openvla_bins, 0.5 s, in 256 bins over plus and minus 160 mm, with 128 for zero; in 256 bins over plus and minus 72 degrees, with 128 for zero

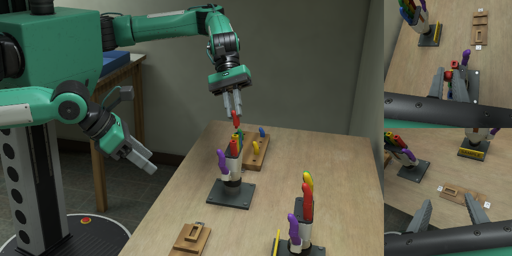R -96 72 914, 68 59 43, 23 38 -89, 58. L 113 -40 1117, 10 93 -34, -89 24 39, 14. Base. Camera 1431, 1 -92 -39

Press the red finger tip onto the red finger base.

128 128 128 128 128 128 135 127 130 125 128 128 128 0 128 128 128
